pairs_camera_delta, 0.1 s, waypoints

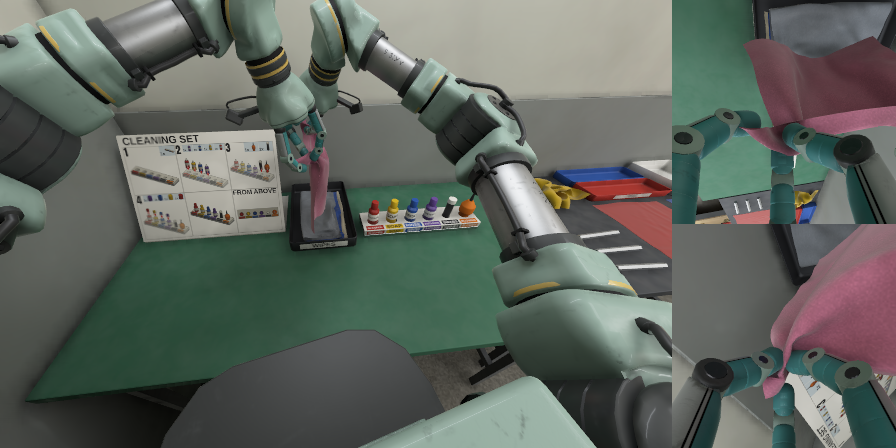R -72 -252 575, -31 27 91, -69 60 -41, 14, tips 0 -8 146, 6 6 146, -25 14 146. L -58 -140 458, 24 54 81, -60 -57 56, 15, tips 0 8 147, 25 -14 147, -8 -6 146. Base. Head -17 43. Camera 506, 0 -73 -69

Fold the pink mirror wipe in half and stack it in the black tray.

R: position x=-9 y=-17 z=+27 rotation rx=-2.0 ry=+0.9 rz=-0.9 grip=-14 thumb thumb_x=+0 thumb_y=+4 thumb_z=-2 index index_x=-2 index_y=-4 index_z=-2 middle middle_x=+0 middle_y=+0 middle_z=+0 | L: position x=-8 y=-17 z=+25 rotation rx=-0.9 ry=-0.5 rz=+0.3 grip=-15 thumb thumb_x=+0 thumb_y=-3 thumb_z=-1 index index_x=+0 index_y=-1 index_z=+0 middle middle_x=+4 middle_y=+4 middle_z=-2 | base forward=+0 left=+0 turn_left=+0.1 | head pan=-0.1 tilt=+0.0
